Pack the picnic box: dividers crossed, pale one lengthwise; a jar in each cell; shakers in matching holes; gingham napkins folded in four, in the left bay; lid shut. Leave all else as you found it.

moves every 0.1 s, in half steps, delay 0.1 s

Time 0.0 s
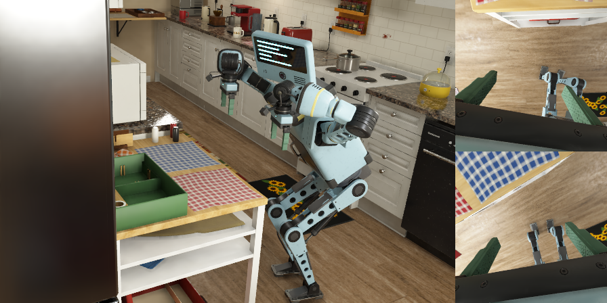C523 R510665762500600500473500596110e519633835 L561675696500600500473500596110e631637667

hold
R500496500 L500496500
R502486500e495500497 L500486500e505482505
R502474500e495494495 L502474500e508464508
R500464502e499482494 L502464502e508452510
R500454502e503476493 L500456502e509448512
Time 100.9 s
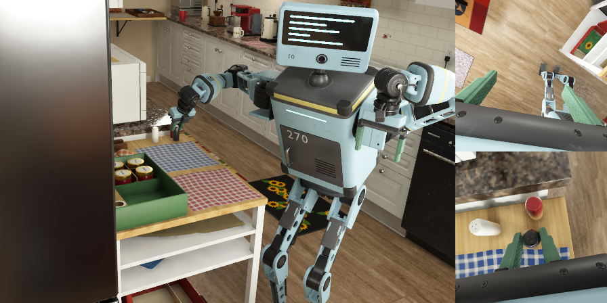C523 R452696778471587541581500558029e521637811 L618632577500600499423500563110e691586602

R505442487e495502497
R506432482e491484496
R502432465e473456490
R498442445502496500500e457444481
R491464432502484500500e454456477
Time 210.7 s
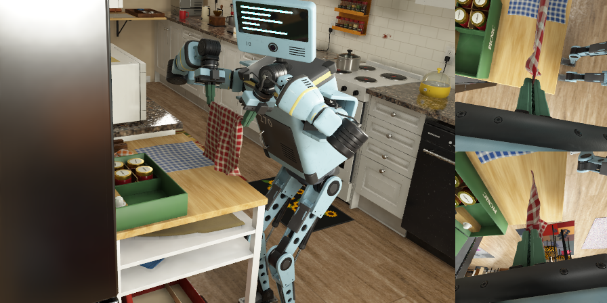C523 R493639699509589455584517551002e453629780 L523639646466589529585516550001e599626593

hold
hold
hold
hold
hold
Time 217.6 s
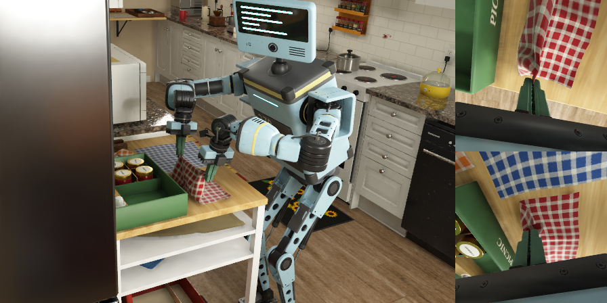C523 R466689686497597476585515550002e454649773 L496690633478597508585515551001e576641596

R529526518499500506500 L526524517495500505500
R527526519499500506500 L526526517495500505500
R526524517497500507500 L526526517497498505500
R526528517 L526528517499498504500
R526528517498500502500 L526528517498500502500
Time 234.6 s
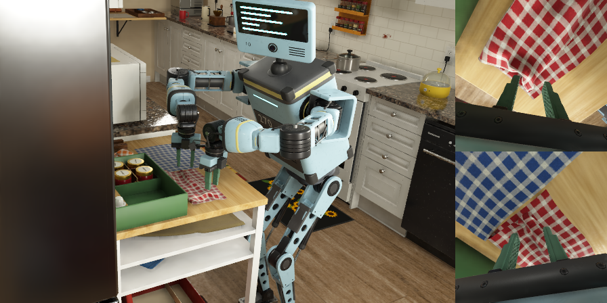C523 R471702689500600496600500506041e454635766 L497701646497600502554500584038e561635602

R498502492498466500500e501496496 L488502513501534504500
R500502492496468499500 L488502511500532502500
R501506494498468498500 L488506513502532502500
R499510496498468498503 L488512513502532502500
R501514496498468500500 L490516510502530502500
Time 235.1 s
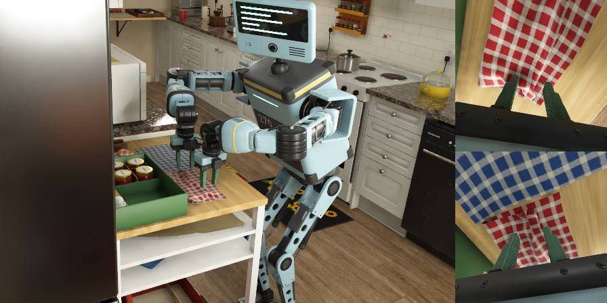C523 R471703687502600495593500537041e454636765 L494703649496600504577500563041e559637603

R501518496498472500500 L493520506500524502503
R502524498 L497526503500514500500e495506503
R500526500500496500500 L498530502
R498520500 L500522500
R500512500 L500514500
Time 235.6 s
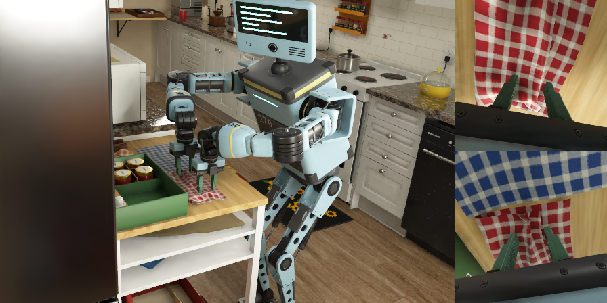C523 R471709687503600494586500551044e454639765 L493709650497600506586500551044e556639604

R500506500
hold
hold
R500500500500500500495 L500500500500500502494
hold
L500502500
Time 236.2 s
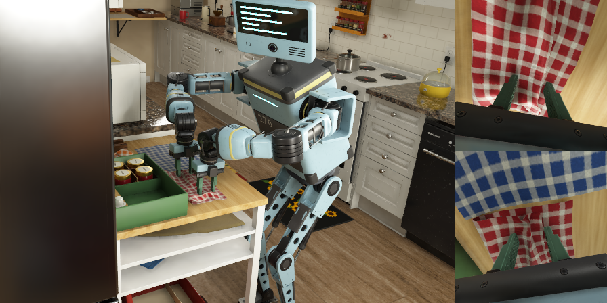C523 R471710687503600494586500551039e454640765 L493710650496600506586500551043e557640604

R500500500500500500494 L500502500500500500494
hold
hold
hold
R500500500500500500495 L500500500500500500495
hold
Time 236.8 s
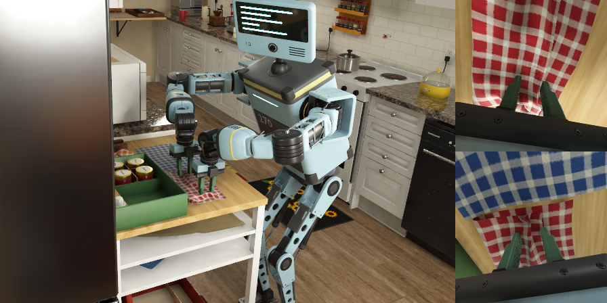C523 R471710687503600494586500551033e454640765 L493711650496600506586501551032e557641604

hold
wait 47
R500500500500500500494 L500500500500500500494
hold
hold
hold
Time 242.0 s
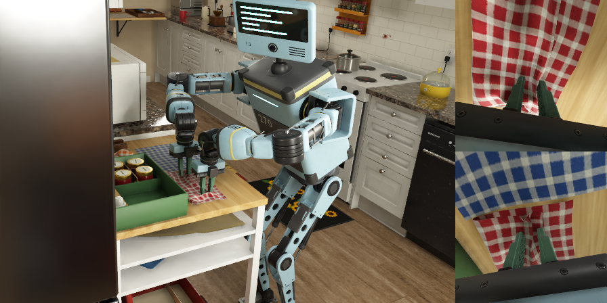C523 R471710687503600494586500551022e454640765 L493711650496600506586501551022e557641604

R500500500500500500495 L500500500500500500495
hold
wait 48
R500500500500500500494 L500500500500500500494
hold
hold
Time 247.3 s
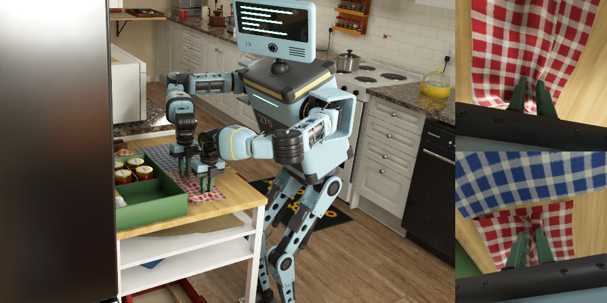C523 R471710687503600494586500551013e454640765 L493711650496600506586500551011e557641604

hold
R500500500500500500497 L500500500500500500497
hold
hold
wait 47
R500500500500500500495 L500500500500500500495
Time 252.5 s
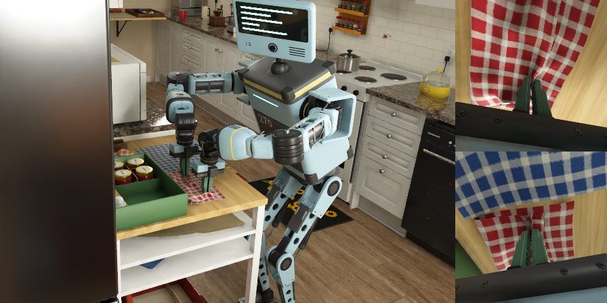C523 R471710687503600494586500551005e454640765 L493711650496600506586500551005e557641604

hold
hold
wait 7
R500498500 L502500500
R502498502 L504500501
R505498503 L507498503
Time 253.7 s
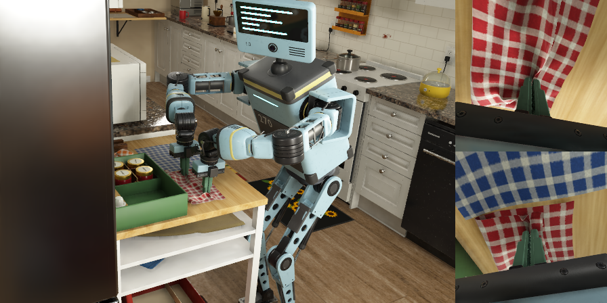C523 R471710687503600494586500551002e454640765 L493711650496600506586500551002e557641604

R505496503 L509496502
R507496505 L511496504
R511498506 L515498505502500498500
R511500506 L518500506
R510502506 L516502507
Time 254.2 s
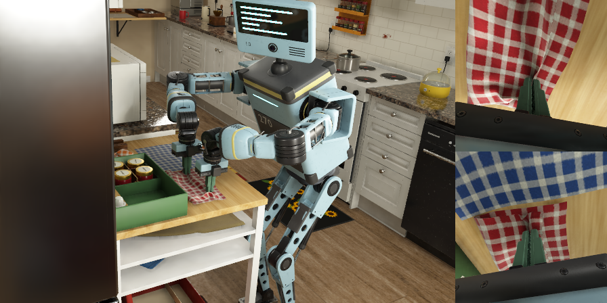C523 R473709688503600494586500551002e454640765 L496710651497600506586500551002e558640603

R510504506 L513504505
R507504505 L511504504
R505502503 L507502503
R502502502 L504502501
hold
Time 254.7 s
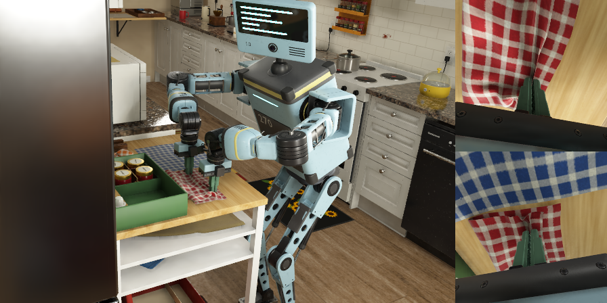C523 R475710689503600494586500551002e454640766 L499710653497600506586499551002e560641603

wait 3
R500502500 L500502500
hold
hold
R500502500
hold
R502502502500500500511 L502502502500500500511
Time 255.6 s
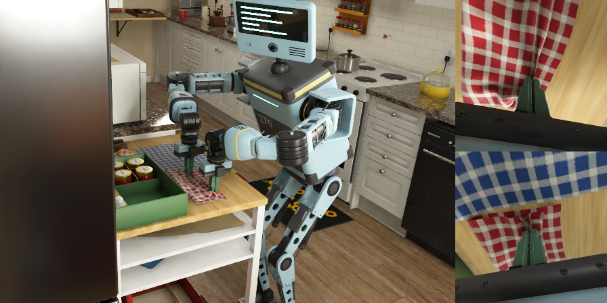C523 R475710689503600494586500551002e454640766 L499711653497600506586499551002e560641602

R507502505 L507502505
R510502506500500498514 L509500504500500500509
R510500506 L507500505
R507498505500500500507 L505500503500498500505
R505498503 L505500503
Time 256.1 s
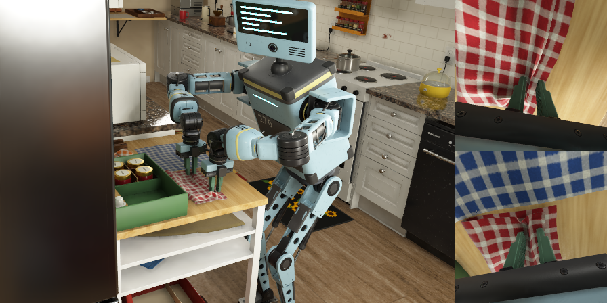C523 R477710690504600494586500551026e454641767 L501711654497600506586499551022e561641602

R507500503500500500507 L505500503500500500505
R507500505 L505500503
R505500505
L502500502
hold
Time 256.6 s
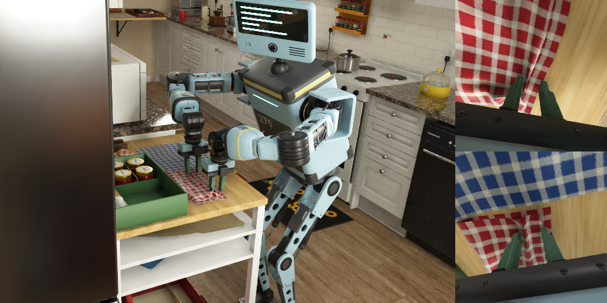C523 R479710691504600494586500551034e454640767 L502711654497600506586499551027e561641602

L500500500
hold
R500496500 L502500502
R500490500 L510498506
R497484497502504500503 L514494509
R493478495502508500500 L515488511498496502500
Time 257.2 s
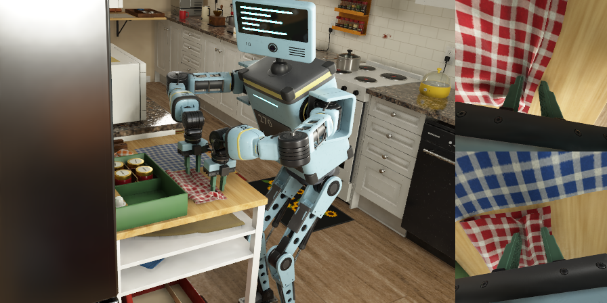C523 R479709691504600494586500551034e454640767 L503711655497600506586499551027e561641602

R488476490500516500503 L512484510500488502505
R481478488498526500500 L508478508500480502500
R478482484498530500500 L502476508502476500508
R475484479500532500500 L496480509502476500500
R478488476502532500503 L496486509502474502500
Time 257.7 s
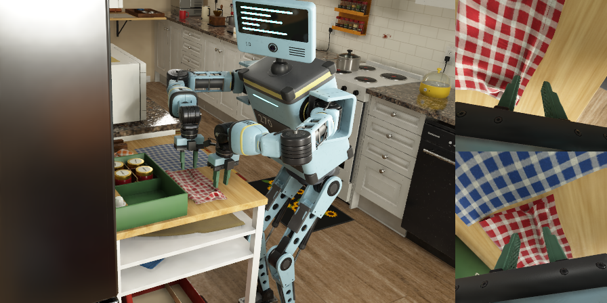C523 R474703688502600493595500532039e454637767 L506705658495600506577500564036e563639601

R486494483504532499500 L495490507500470502500
R491498488508532498500 L497494507500470502504
R491500486508532498500 L497496507500470502500e498494500
R492500481508532498503 L495498505500468502500
R492502481508530498500 L495498505503468503500
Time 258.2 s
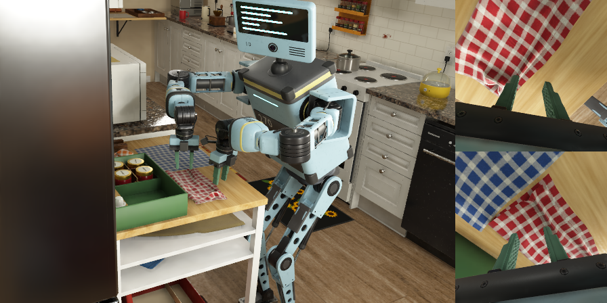C523 R470702683502600498600498501045e455637761 L505703660491599505556501583040e561638602

R491502479508530498500 L495498505503470503503
R489500480508532498500 L495496505500470502500
R489500480508532498500 L493498508500470502500
R491500479508532498500 L493498508500470502500
R491500479510530500504 L493498508500468502504
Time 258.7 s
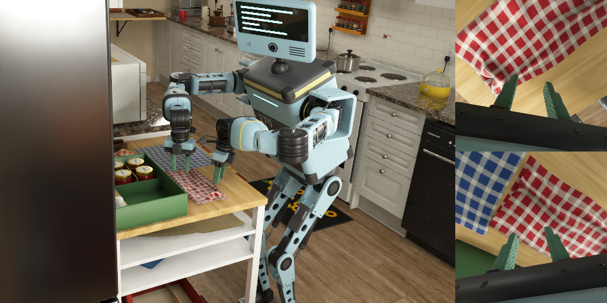C523 R468702678505600505596497471045e458637753 L503702661488599503529501596043e560639602

R489500480508530500500 L493498508500468502500e489496505
R492500481508532498500e514496470 L493500508503470503500e491496506
R492498483508532498500 L491498506503470503500
R496498480508530498500 L491500506500470502503
R499504478506530499500 L490502508500468502500
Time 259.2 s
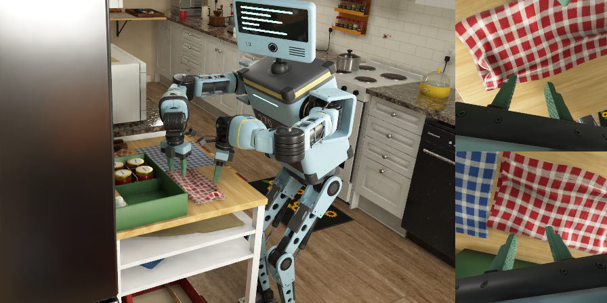C523 R465702672509599511583499444049e462637744 L501702663485599500499500600050e557639604

R504504472504532499503 L484500512500468502500
R512504469502532500500 L478502513500468502500
R517504468502530500500 L475504516500468502503
R519504467500530500500 L473506516500468500500
R518504471500528500500 L475506516498470500500
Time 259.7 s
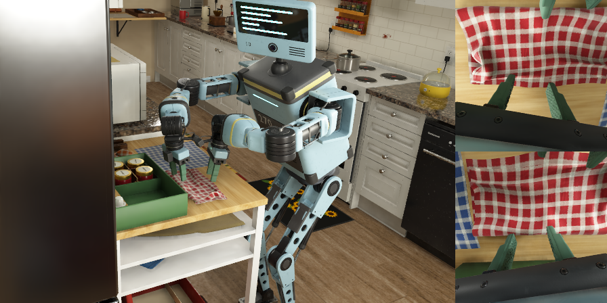C523 R468703664513598511563500422052e467639735 L496703667484599495469500595053e551640608

R514504479500524498500 L478504513498476502500
R511502483500518498503 L484502510500484502500
R508502488500510500500 L489502506500490500500e490496508
R505502495500504500500 L495500503500494500500e493494506
R500500500500502500500
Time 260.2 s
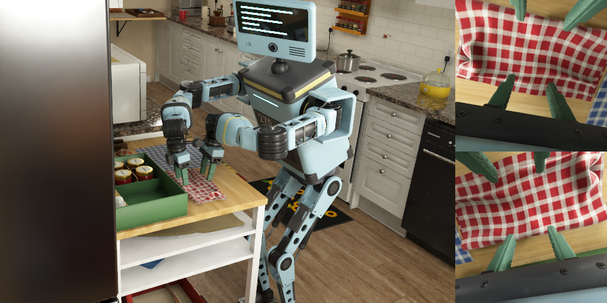C523 R471703659516598509548500412055e471640731 L491704670485599492453500588053e545641613

hold
hold
hold
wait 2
R500504500 L500504500
R500508500 L500508500
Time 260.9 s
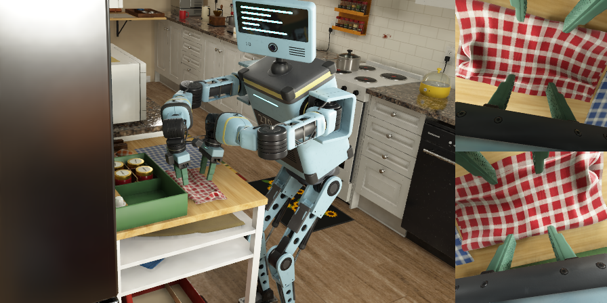C523 R471703659516598509548500412055e471640731 L491704670485598492452500588053e545641613

R502514502 L500516498
R505518503500500502500 L498520498
R503522503 L498522498
R503522503 L498520500
R502516502 L500516500
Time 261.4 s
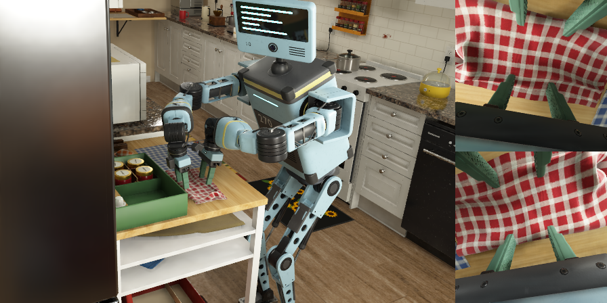C523 R472707660515598509548501412055e471642731 L491708669485598492452500588053e545644613

R502510502500500500497 L500510500500498500500
L500504498
R500502500500500500490
hold
R500500500500500500510
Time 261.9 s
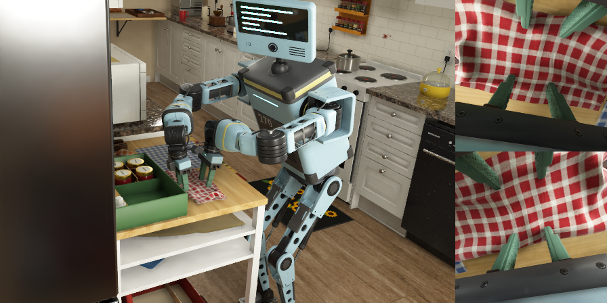C523 R472710660515598509548500412044e471643731 L491710669485598492452500587053e545645614

hold
hold
hold
L500502500
R500504500 L498504500
R500506500 L498506500
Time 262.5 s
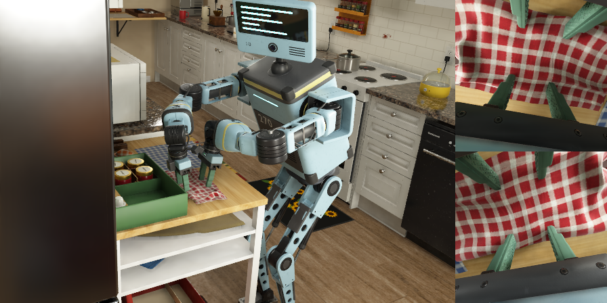C523 R472710660515598509548500412054e471643731 L490711669485598492452500587053e545645614

R502506500 L500506500
R502508502 L500506500
hold
R500508500
hold
R500506500500500500494 L500508500500500500495
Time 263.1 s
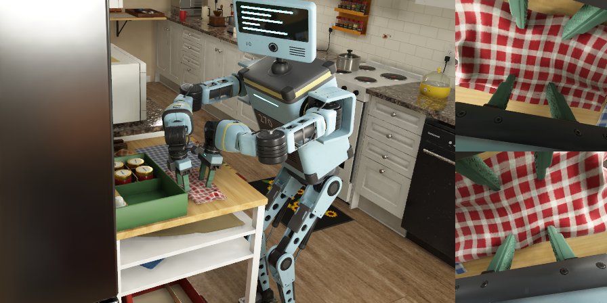C523 R472710660515599508548500412054e471643732 L490711669485598491452500587053e545645614

L500506500
hold
L500506498500500500497
hold
hold
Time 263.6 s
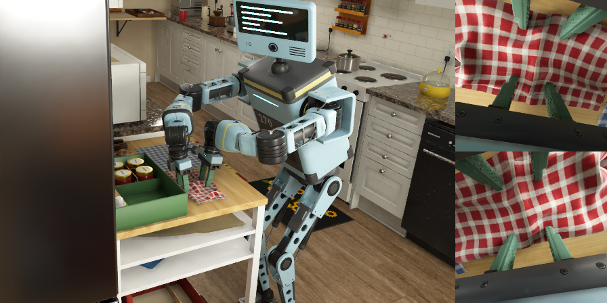C523 R472710660515599508548500412048e471643732 L490711669484598491452500587046e545645614

R500508500500500500494 L500506500500500500496
hold
R498506502
hold
R500506500502500500494 L500506500502502500494
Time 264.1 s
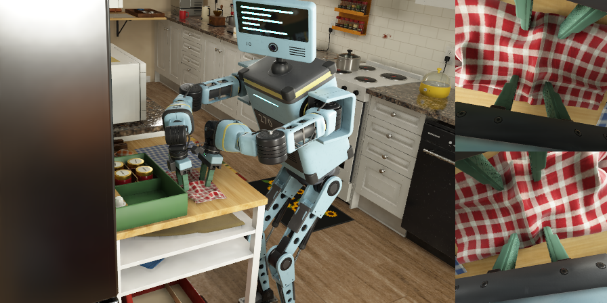C523 R472710660515599508548500412042e470643732 L490711669484598491451500587042e545645614

hold
R500508500
hold
hold
R500506500
hold
hold
R500508500
hold
L500508498
hold
L500506500
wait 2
R500506500
L500508498
hold
L500506500
R500508500
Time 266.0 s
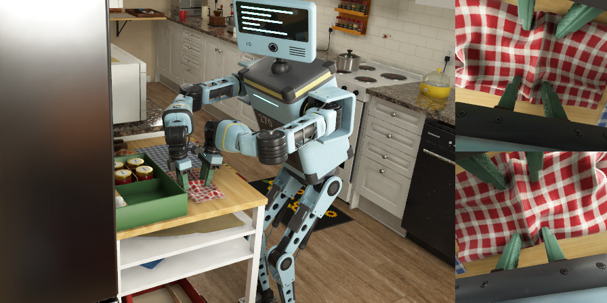C523 R472710660515599509548500412036e471643731 L490711669484598492452500588036e545646614

hold
hold
hold
L500508498
hold
L500506500
hold
hold
hold
R500506500 L500508498
hold
L500506500
R500508500
hold
hold
hold
L500508498
hold
hold
L500506500
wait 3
R500506500 L500508498
hold
L500506500
R500508500
hold
hold
L500508498
R500508500500500500494 L500508498500500500493
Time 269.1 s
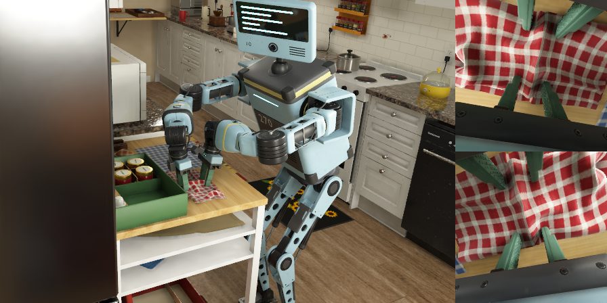C523 R472710660515599508548500412036e471643731 L490711669484598492452500588036e545646614

hold
L500506500
hold
R498506502
hold
L500508500
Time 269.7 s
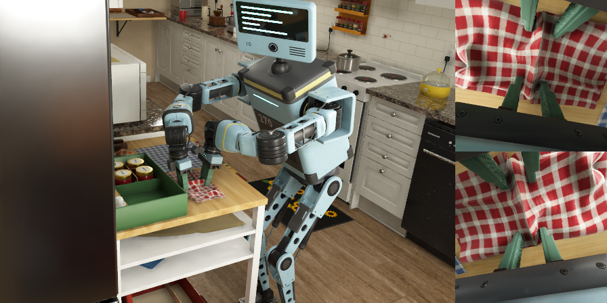C523 R472710660515599508548500412030e471643732 L490711669484598492452500588029e545646614

R500508500
L500506500
hold
hold
L500508500
hold
L500506500
hold
hold
R498506500
L500508500
hold
R500508502
L500506500
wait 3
R498506500 L500508500
hold
hold
R500508500 L500506500
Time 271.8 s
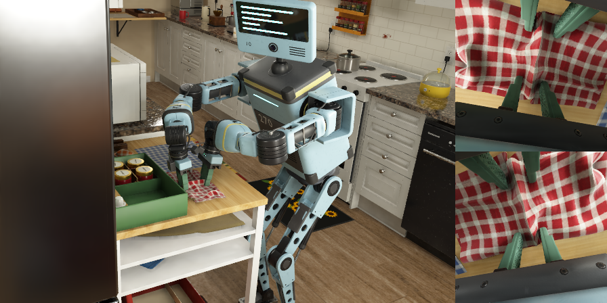C523 R472710660515599508548500412030e471643732 L490711669484598492452500588029e545646614

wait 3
L500508500
hold
R498506500
L500506500
R498508500
hold
L500508500
hold
hold
L500506500
hold
hold
L500508500
R498506500
hold
L500506500
R500508502
hold
hold
R498506500502500500493 L500508500500498500494
hold
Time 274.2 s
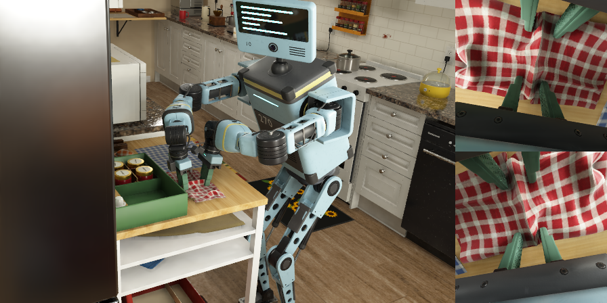C523 R472710660514599508548500412030e470643732 L490711669484598492452500588029e545646614

R500508500
L500506500
R500508502500500500494 L500506500502502498494
hold
L500508500500500500500
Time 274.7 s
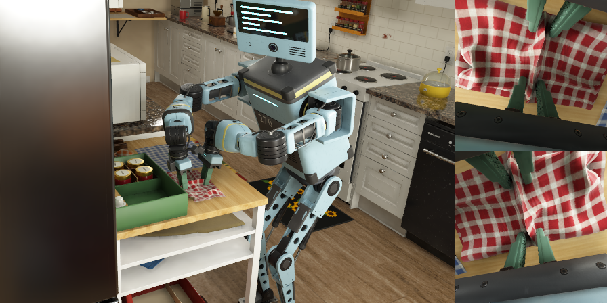C523 R472710660515599508548500412018e471643732 L490711669484598492452500588018e545646614

R498506500
R498506500502500500494 L502506500500500500494
R500508502
R500508502
L500508500
